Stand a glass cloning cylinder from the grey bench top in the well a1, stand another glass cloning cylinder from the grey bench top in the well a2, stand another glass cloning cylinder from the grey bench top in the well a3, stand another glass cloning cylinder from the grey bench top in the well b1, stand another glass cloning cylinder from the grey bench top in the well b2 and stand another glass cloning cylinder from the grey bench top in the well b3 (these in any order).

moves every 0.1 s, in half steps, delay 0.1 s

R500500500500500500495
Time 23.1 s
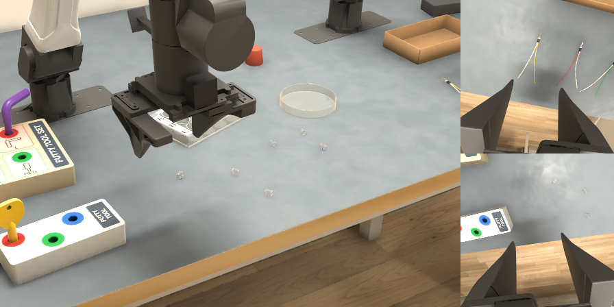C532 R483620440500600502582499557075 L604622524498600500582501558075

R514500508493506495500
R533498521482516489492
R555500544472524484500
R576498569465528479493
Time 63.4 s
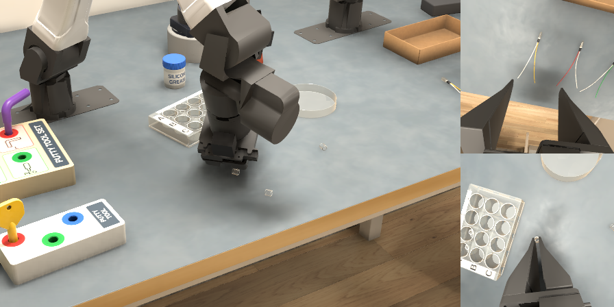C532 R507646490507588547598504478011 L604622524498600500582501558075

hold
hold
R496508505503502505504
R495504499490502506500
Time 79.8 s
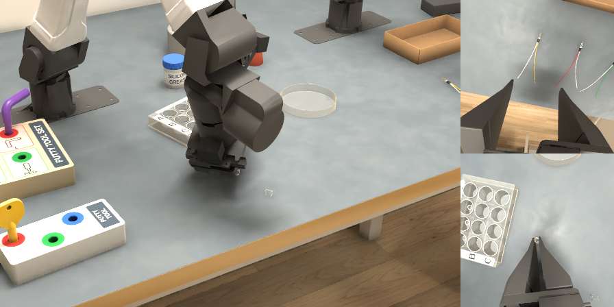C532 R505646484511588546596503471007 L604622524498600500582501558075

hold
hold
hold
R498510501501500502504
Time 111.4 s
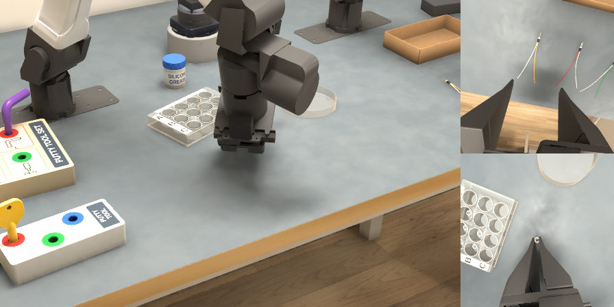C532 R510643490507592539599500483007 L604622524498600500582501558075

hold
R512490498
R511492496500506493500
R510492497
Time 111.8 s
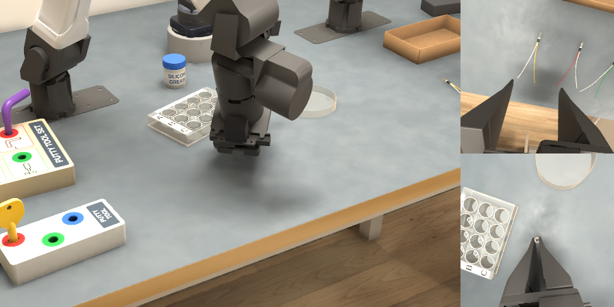C532 R511643490509591540598499481007 L604622524498600500582501558075

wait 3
R498504504506502503500
R490514510509500508500
R488520511510500510500
R486526512511500512500
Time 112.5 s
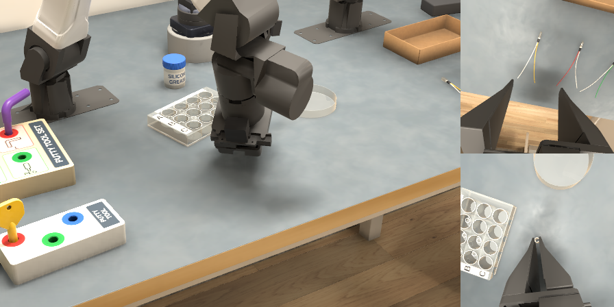C532 R511643490509591540598499480007 L604622524498600500582501558075

R490522510
R492516509508500507513
hold
hold
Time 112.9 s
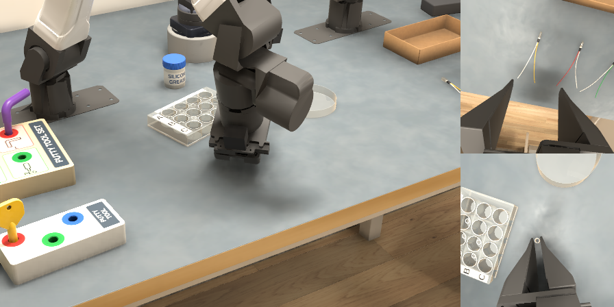C532 R510646491506590543598503480020 L604622524498600500582501558075

R494508506
R495506503503502505504
R496502498490502506500
R497496490474504508500
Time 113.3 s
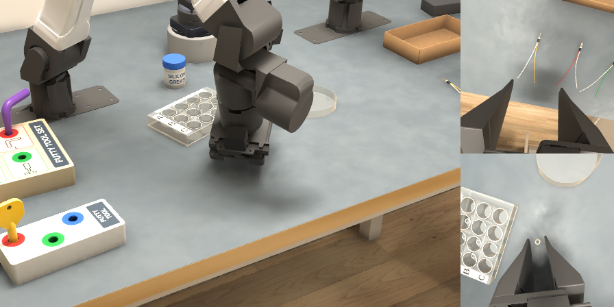C532 R510646491505590543598503480024 L604622524498600500582501558075

R496490484459504509500
R495484480444504511500
R497482479439504510500
R499484478438504508500
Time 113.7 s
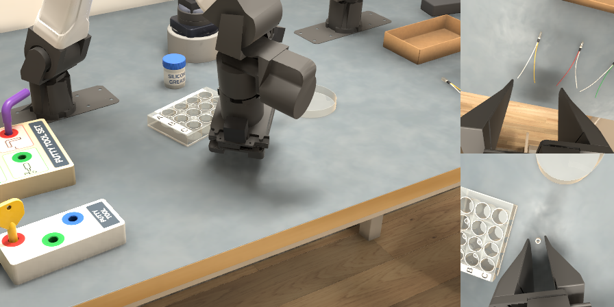C532 R510645491502596529598504480024 L604622524498600500582501558075

R499490478440504509500
R496492477442506508500
R498492476441506506500
R498490476440508504500
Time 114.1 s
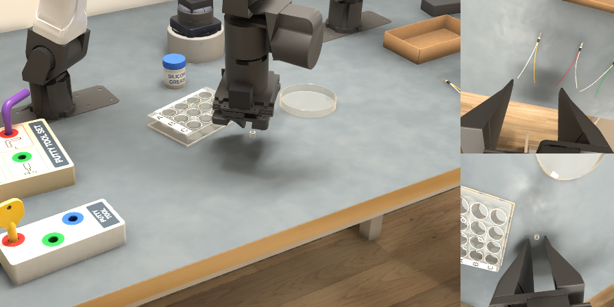C532 R510643490499600504598502480024 L604622524498600500582501558075

R499488478442506503500
R501490481444506502500
R496502489454504508500
R491514496463502512500
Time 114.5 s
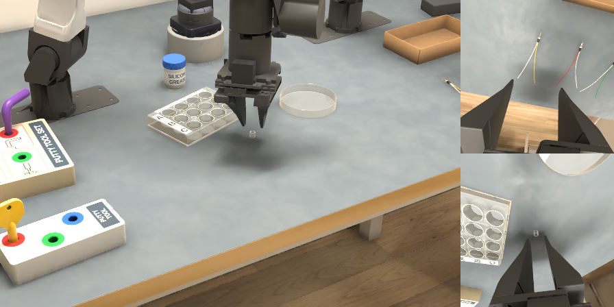C532 R511642489496598480598500480024 L604622524498600500582501558075

R487516498
R486516496
R487510494491504508500
R492506493494502506500
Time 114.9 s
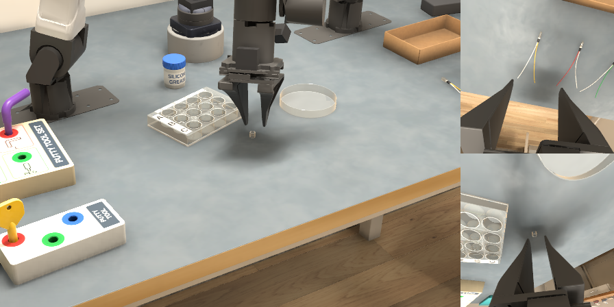C532 R511642489495595469598499481024 L604622524498600500582501558075

R495504496
hold
R496504498
hold
R496506498498500504495
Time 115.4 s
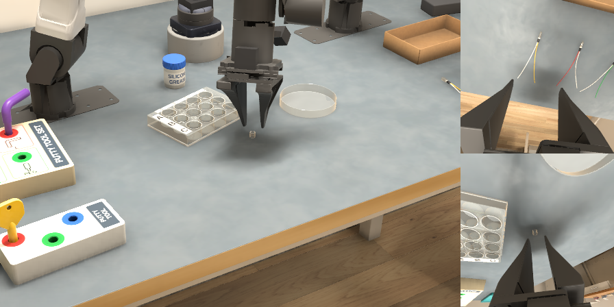C532 R511642489494595468598499480024 L604622524498600500582501558075

R498514497499500505500
R497524495498500508500
R497530495
R497528495498500508500
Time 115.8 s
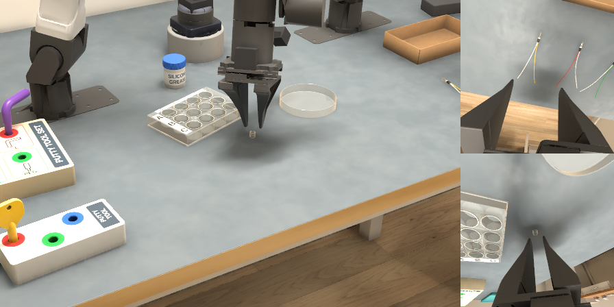C532 R510643489493595468598501480019 L604622524498600500582501558075

R501516495
R504506495498500501500
hold
hold
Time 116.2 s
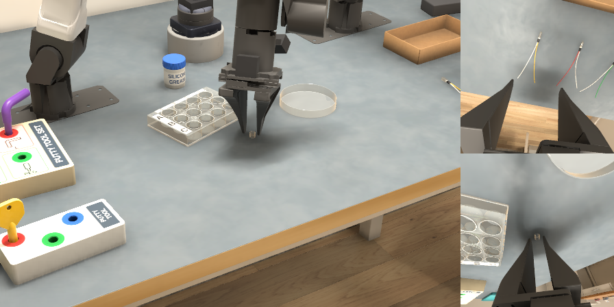C532 R510645489491594468598503480019 L604622524498600500582501558075

R504502495497500499489
hold
hold
R504502495497500499497
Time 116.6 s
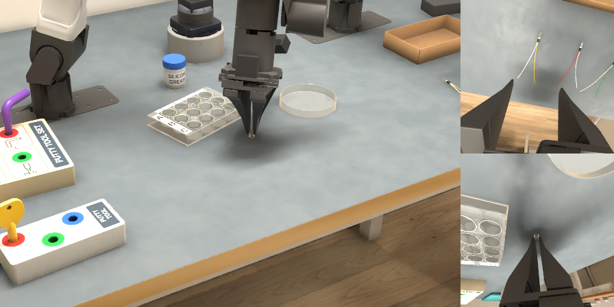C532 R510645489491594468598503480007 L604622524498600500582501558075

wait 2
R502488499497494499500
R497464502497484499500
R484448509498472501500
R467444519497460502500
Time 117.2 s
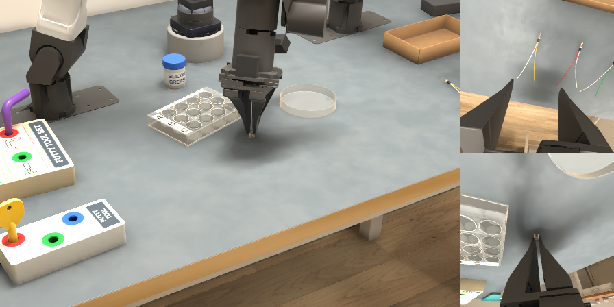C532 R509644489491594468598504482007 L604622524498600500582501558075

R461446532499450498500
R455460542500446496500
R444480548502442496500
R444492548501442495500
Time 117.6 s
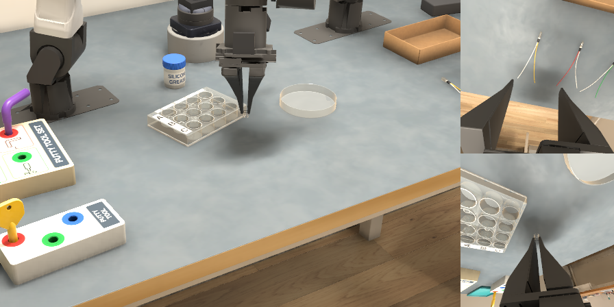C532 R505637493500594467600501502007 L604622524498600500582501558075

R451496547502446492500
R455500546501450490500
R463506540501460490500
R468514532500474493500
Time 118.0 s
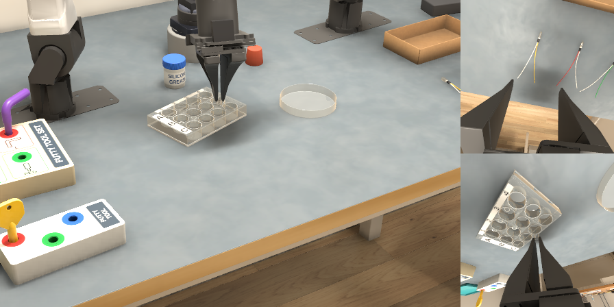C532 R496636499509594468597499525007 L604622524498600500582501558075

R478516522500488496500
hold
hold
R507500505
